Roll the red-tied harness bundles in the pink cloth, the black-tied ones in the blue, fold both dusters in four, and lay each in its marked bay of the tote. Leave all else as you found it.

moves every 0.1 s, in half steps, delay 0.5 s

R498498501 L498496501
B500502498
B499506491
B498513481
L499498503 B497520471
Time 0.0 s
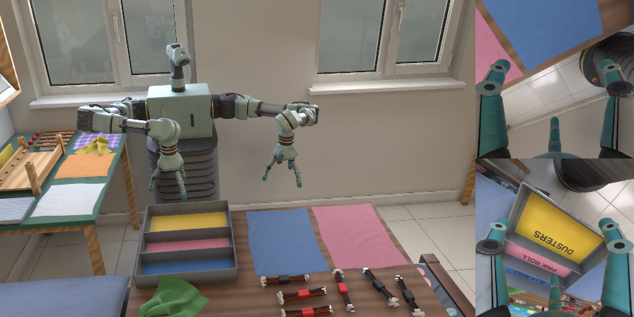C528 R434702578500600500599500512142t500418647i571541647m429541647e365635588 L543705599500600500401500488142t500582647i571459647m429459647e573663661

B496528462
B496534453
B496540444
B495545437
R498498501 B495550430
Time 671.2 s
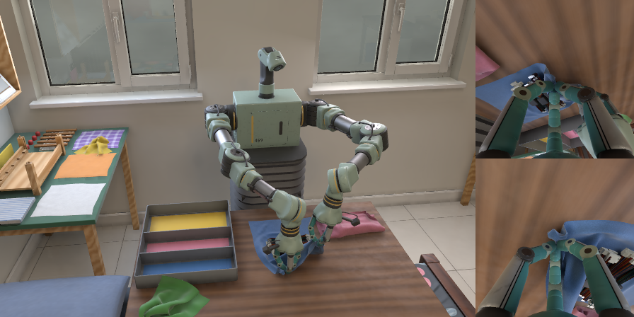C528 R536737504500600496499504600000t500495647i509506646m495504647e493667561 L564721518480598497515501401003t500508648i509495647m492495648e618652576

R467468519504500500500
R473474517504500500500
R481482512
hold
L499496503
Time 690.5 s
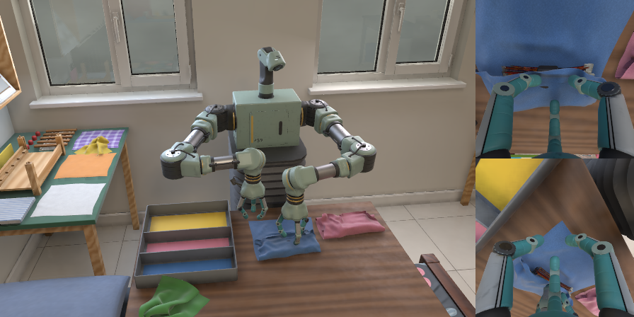C528 R510728569500600500591500541039t500472646i524514646m476514647e440669566 L546733540501600497580501561049t500533646i528484647m472483647e608670573

L499500513
L499500517498500501500
L500500522
L498498523
L499498524
L499498524t500501501
L499498524497500499500
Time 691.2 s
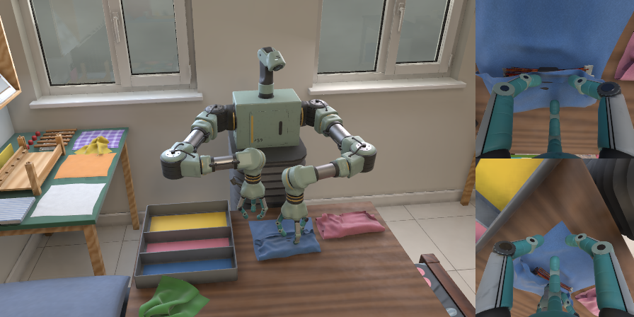C528 R510728569500600500591500541039t500472646i524514646m476514647e440669566 L545733542501600497580501561049t500533646i528484647m472483647e609670573

L497498525
L497498525
L497498528
L498498527497500499500
L499496529e505518504
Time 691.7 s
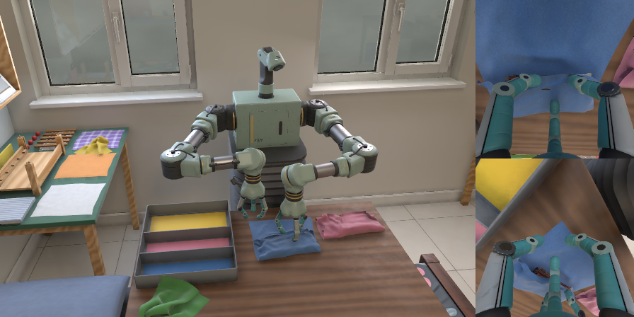C528 R510728569500600500591500541039t500472646i524514646m476514647e440669566 L545733546500600496580502560050t500533647i528484647m472483647e610671573

L502494529494500499500e506528506
L504492533494502499500e510534508
L509490532494506499500e513524509
L514488536494514499500
L522484538499524498500
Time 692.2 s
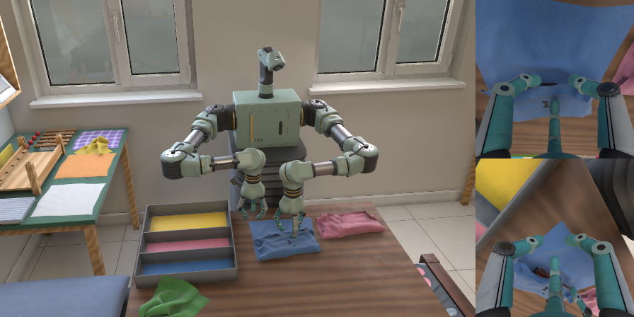C528 R510728569500600500591500541039t500472646i524514646m476514647e440669566 L545733550501600494580503560050t500534647i528484647m472483647e611672574

L531484542502534499500
L542482544506540498500
L555482545506542498500
L566482551508544497500
L571480552508542497500
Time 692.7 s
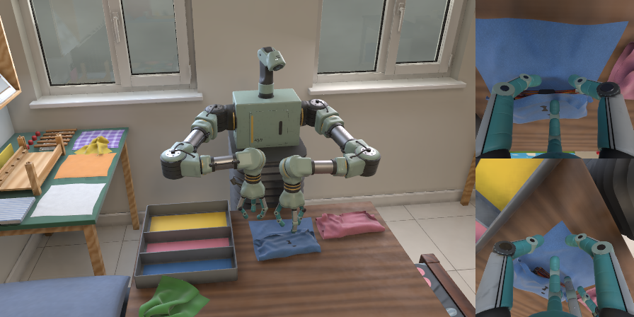C528 R510728569500600500591500541039t500472646i524514646m476514647e440669566 L547732557501600491584504554050t500533647i528484647m472483647e614675576

L566482548506536498500
L556484540506528498500
L536490527503518498500
hold
L506496506
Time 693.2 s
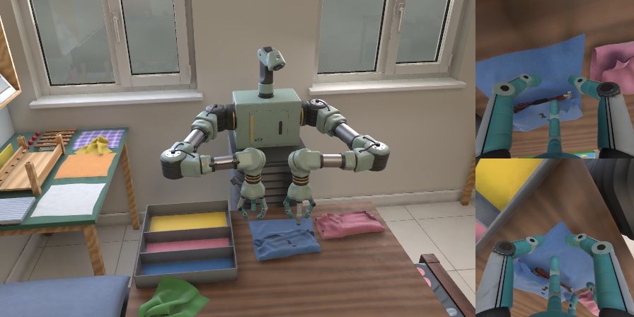C528 R510728569500600500591500541039t500472646i524514646m476514647e440669566 L558728566500600495596501528050t500533647i528484647m472483647e625671580

hold
L501498502500500500500
hold
R500498504500504500500t500499500i501501500m499501500 L499498503500498500500t500497499i498501499m502501499
R503500505500512500500 L499500506500494500500t500493498i493504498m507504498
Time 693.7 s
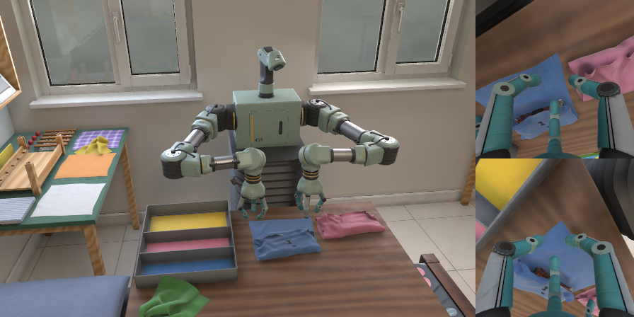C528 R510728569500600500591500541039t500472646i524514646m476514647e440669566 L564727571501600497598500518050t500533647i528484647m472483647e632669584

R504502507500522500500 L497502509501488502500t500498500i498501500m501501500
R506504510500534500500 L497506514501482502500t500495499i494504499m506504499
R509506511500544500500 L496510517501478502500t500500501i501500501m499500501
R510508512500550500500 L497512518502474499500t500496499i496502499m504502499
R510510512500552500500 L496514519502474499500t500501501i502499501m498499501
R509512511500552500500 L496514517503472501500
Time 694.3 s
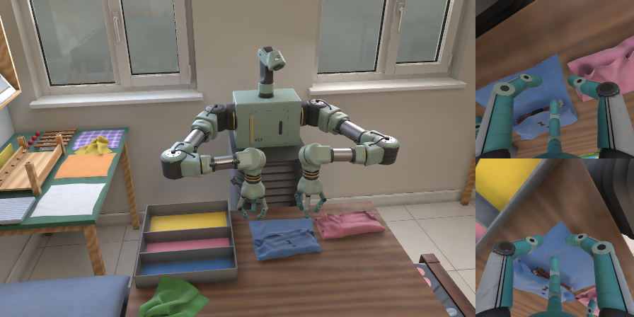C528 R510728569500600500592500538041t500471646i525515647m475514647e441670566 L564727571501600497598500520042t500529646i525486646m475485645e632669584

R508512512500552500500 L495514515501474502500
R505512508500552500500 L497514514501474502500t500501500
R505514508500552500500 L499516513500474500500
R504514507500552500500 L498516511502472499500
R504516507500552500500 L498516508503472501500e498544508
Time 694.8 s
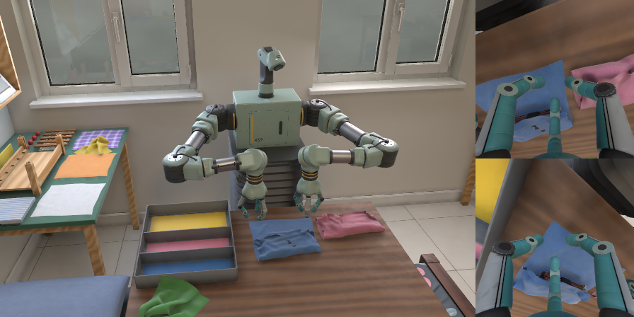C528 R512730571500600500600500509042t500471646i525515647m475515647e443675566 L563730574501600498594500534038t500527646i523487646m477487646e632673584

R502514503498550501500e506546510 L499516506503474501500e494556509
R500516504498542501500e506554513 L500518504501478502500e497558514
R499516503 L499520503e498544511
R499518503 L499520503
R499520503 L499520503
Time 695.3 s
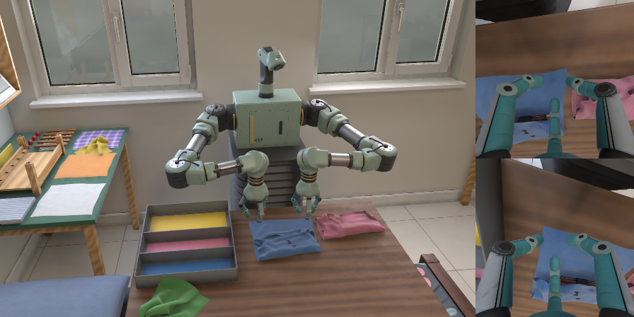C528 R513733572500600501597500474042t500471646i525515647m475515647e444681567 L563733576501600499586500551041t500529647i525486647m475486646e632678585

R499520503 L499518503
R501516502 L499514503
R501510502 L499510503
hold
L500502500
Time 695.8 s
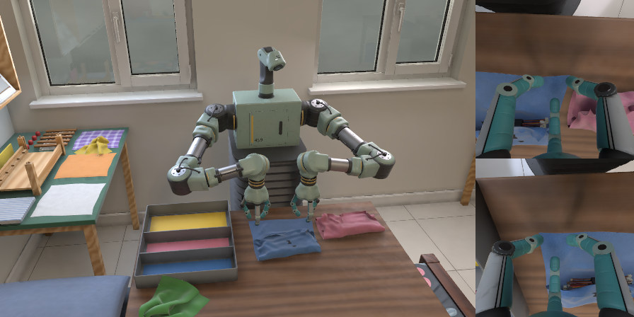C528 R513737572500600500589500454042t500471646i525515647m475515647e445689568 L563737576500600500580500560041t500529647i525486647m475486646e631686587

R498500501
Li501499500
hold
Rt500504500i497498500m504497500 Lt500496500i497501500m503501500
Rt500505500i496497500m505497500 Lt500495500m504502500
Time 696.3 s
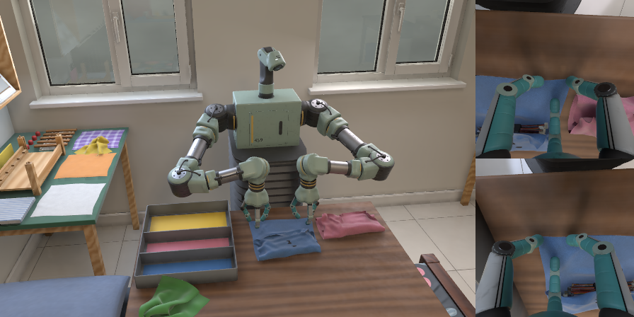C528 R513739572500600500589500454042t500471646i525515646m475515647e445690569 L563739576500600500580500560041t500529647i525486646m475486646e631688587

Li496502500
Rt500505500i496497500m505497500 Lt500496500i496502500m504502500
Rt500505500i496497500m505497500 Lt500496500m504502500
Rt500505500i495497500m505497500 Lt500496500i496502500m504502500
Rt500505500m505497500 Lt500496500i496503500m504502500
Rt500505500i497498499m505497499 Lt500496500i496503500m504502500
Rt500505500i499499499m505497499 Lt500496500i500501500m504502500
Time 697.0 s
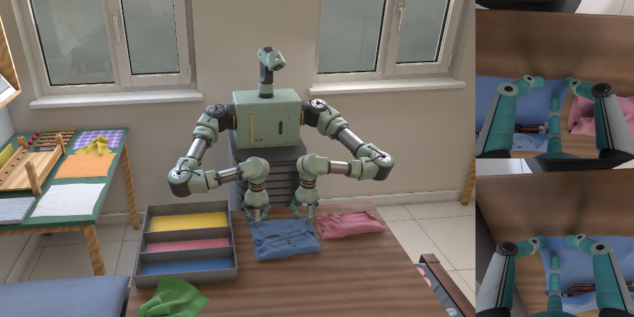C528 R513739572500600500589500454031t500477646i523513647m481511647e444690569 L563739576500600500580500560033t500523646i523487647m479488646e631688587

Rt500505500m505497500 Lt500496500m504503500
Rt500505500 Lt500496500m504503500
Rt500505500i500499500m504498500 Lt500496500m504503500
Rt500505500m505497500 Lt500496500m504503500
R499500503t500505500m505497500 Lt500496500m504503500
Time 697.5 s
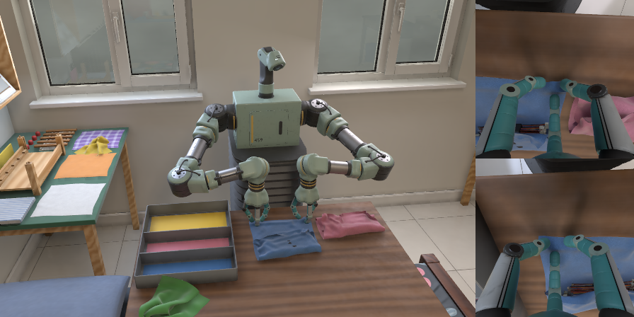C528 R513739572500600500589500454019t500485647i521513647m488507646e444690569 L562739576499600500580501560024t500517646i522487647m485491647e631688588

Rt500505500m505497500 Lt500496500m504503500
Rt500505500 Lt500496500m504503500
Rt500506499m501499499 Lt500496500m504502500
Rt500507497i493496498m509494495 Lt500495500m505503500
Rt500516490i481489491m521487486 Lt500495500m500501500
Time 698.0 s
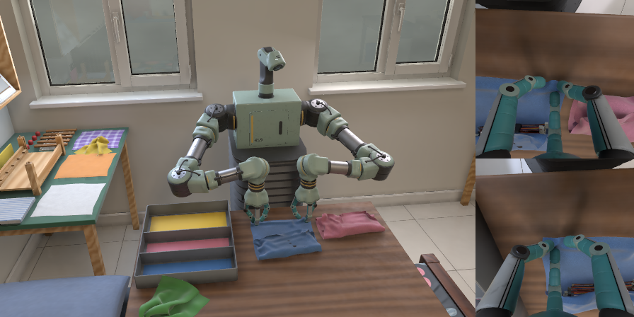C528 R513739572500600500589500454012t500491647i521513647m492505647e444690569 L563739576499600500580501560017t500511646i522487647m489494647e631688588

Rt500524484i472484483m530481475 Lt500498499i498500500m502502499
Rt500525482i475486482m532479471 Lt500493496i492504497m509506495
Rt500521485i483490487m527479474 Lt500489494i486508494m515510491
Rt500521485i483492488 Lt500486493i485509493m518512489
hold
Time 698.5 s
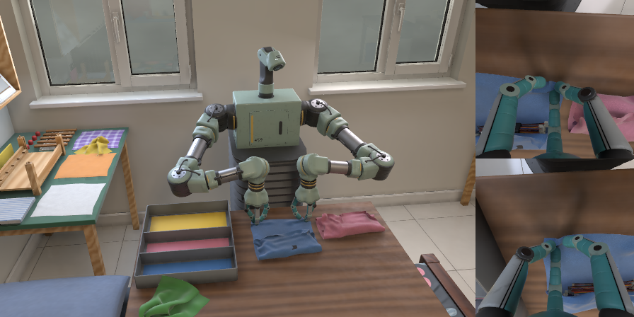C528 R513739572500600500589500454000t500497646i511506643m497505646e444690569 L563739576500600500580500560012t500507648i522488647m492494648e631688587

Lt500487493
hold
Li498501499
hold
hold
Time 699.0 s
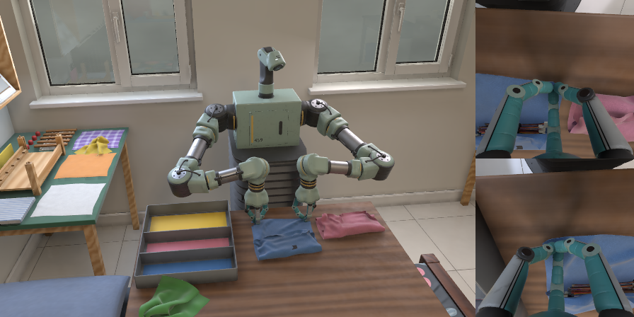C528 R513739572500600500589500454000t500498645i508502641m499508646e444690569 L563739576500600500580500560000t500506647i507496641m494494647e631688587

R502494499500496500500 L497498502500504500500
R503488498500492500500 L496494500500508500500t500487493
R505482497500488500500 L494486499500514500500
R507474496500482500500 L493476497500518500500
R508470495500480500500 L494470494500522500500m517513489
R510468494500478500500 L494466494500522500500t500487493
R510468494500476500500 L493468493500524500500
R510470494500476500500 L491468494500522500500i497502499
R508474495500480500500 L494472494500520500500t500486492
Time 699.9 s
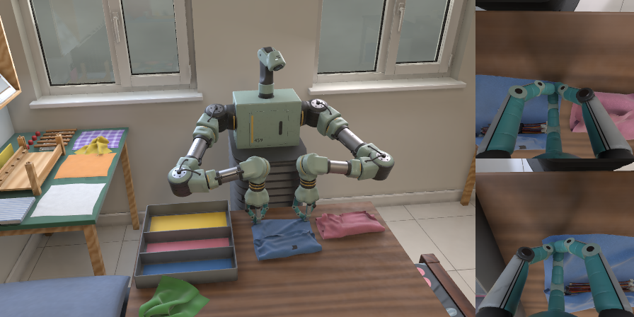C528 R514737571500600500592500460000t500498645i508502641m499508646e445688568 L562738576500600500584500555000t500506647i507496641m495493647e631686587

R507478496500484500500t500516490i489496494m520482482 L495478496500516500500
Rt500509494i496501499m513486489
R503490501t500503498i504505503m505491496 L497492499
Rt500500499i507507504m501494498
Rt500500499
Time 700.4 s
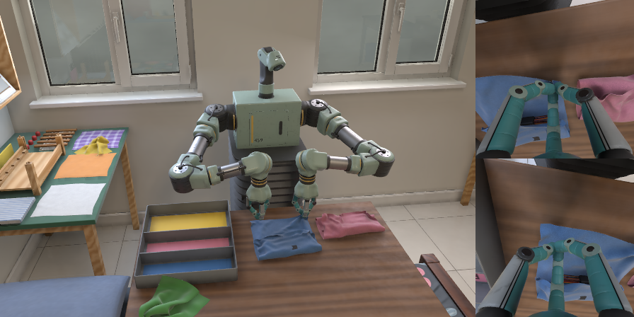C528 R516732570499600500597501474000t500498645i508502641m499508646e447683566 L561732574500600500591500542000t500506647i507496641m495493648e630681584

hold
Rt500499500i502502502m498498500
Rt500485500m486507500
Rt500478500i508505501m479511500
Rt500478500i511506501m478511500
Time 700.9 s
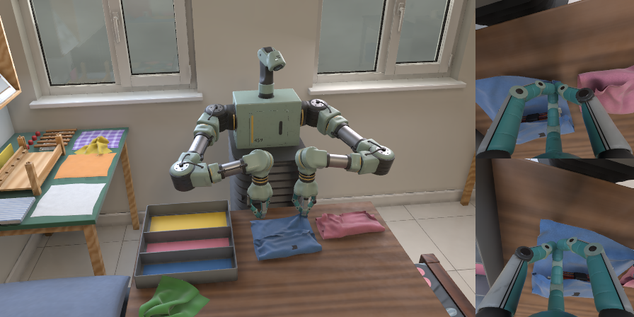C528 R517730570499600500597501477003t500494646i514508644m497506647e448681565 L561731573500600500592500539000t500506647i507496641m495493648e629680584

Rt500486500
Rm492502500
Ri502501500m497500500
hold
hold
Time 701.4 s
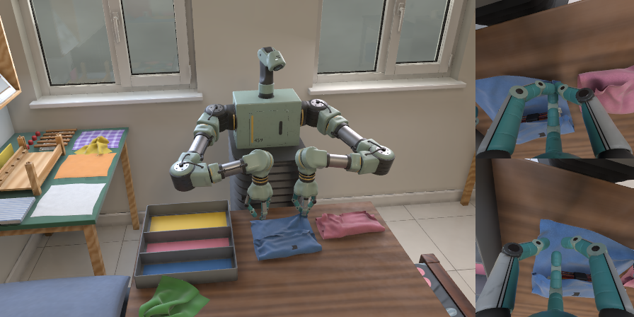C528 R517730570499600500597501477039t500472646i523514647m478515647e448681565 L561731573500600500592500539000t500506647i507496641m495493648e629680584

R495500503500506500500t500501500
R492504505499514498500m501499500
R487510509499526498500
R486514511500534500500
R484516512500542500500
R486518511500544500500e492546517
R489518509500544500500e497560521
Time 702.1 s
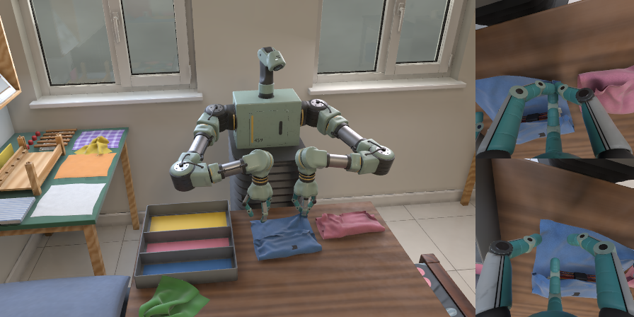C528 R516731570500600500597501475046t500469646i527516647m473516647e447682566 L561731573500600500592500539000t500506647i507496641m495493648e629680584

R493518507500540500500e501568523
R496518505500530500500e503556519
R498518504e502538515
R499518503
R499516503
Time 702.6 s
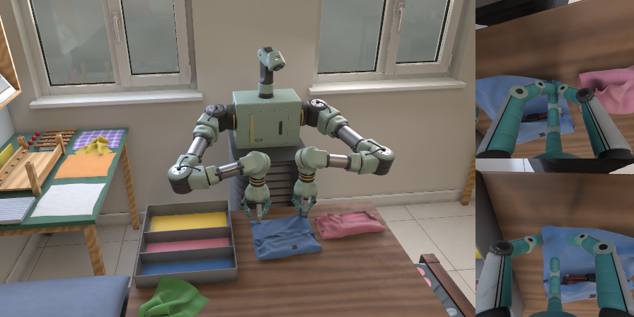C528 R513734571500600500587500451045t500469646i527516647m474515647e445689568 L561731574500600500592500539000t500506647i507496641m495493648e629680584

R499514503
R498510501
hold
hold
hold
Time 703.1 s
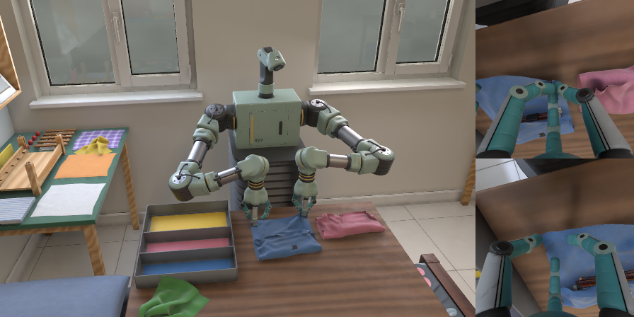C528 R513738572500600500580500440045t500469646i527516647m474515647e445697571 L561731573500600500592500539000t500506647i507496641m495493648e629680584

Rt500504500i496497500m504497500
hold
R499500503t500504500i496497500m504497500
Rt500504500i496498500m504497500
Rt500504500i496498500m504498500
Rt500504500i496498500m505498500
